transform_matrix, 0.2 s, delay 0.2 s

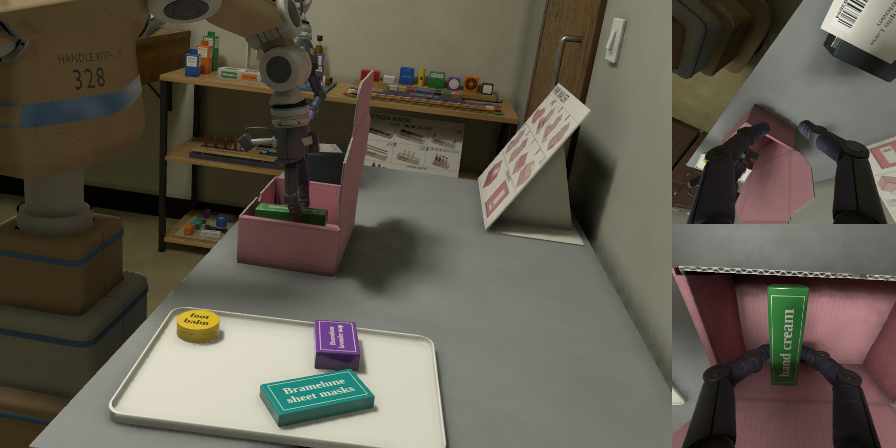R 454 -38 847, 17 0 -98, 0 100 0, 28, tips 0 -21 146, 0 23 146. L 384 258 950, 17 -31 -94, 72 69 -9, 33, tips 0 25 146, 0 -25 147. Base. Camera 641 -1088 1212, -11 94 -33, 98 15 10
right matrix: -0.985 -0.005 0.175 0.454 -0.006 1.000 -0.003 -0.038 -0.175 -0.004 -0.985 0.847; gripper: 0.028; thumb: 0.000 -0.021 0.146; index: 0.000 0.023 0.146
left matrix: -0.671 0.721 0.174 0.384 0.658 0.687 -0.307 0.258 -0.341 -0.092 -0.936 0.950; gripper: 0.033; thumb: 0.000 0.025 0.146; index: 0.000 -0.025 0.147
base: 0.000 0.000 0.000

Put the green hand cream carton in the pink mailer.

right matrix: -0.984 -0.005 0.177 0.454 -0.005 1.000 -0.001 -0.038 -0.177 -0.002 -0.984 0.801; gripper: 0.013; thumb: 0.000 -0.011 0.142; index: 0.000 0.009 0.141
left matrix: -0.671 0.721 0.173 0.384 0.658 0.687 -0.308 0.258 -0.341 -0.092 -0.936 0.950; gripper: 0.034; thumb: 0.000 0.026 0.146; index: 0.000 -0.025 0.146
